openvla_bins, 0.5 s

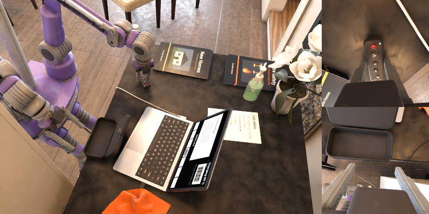R -309 106 908, 48 60 64, -23 79 -57, 80. L -80 -129 1139, -7 44 90, -92 33 -23, 32. Camera 875, 0 -58 -81

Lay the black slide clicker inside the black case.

128 128 128 128 128 128 255 111 131 72 128 140 145 72
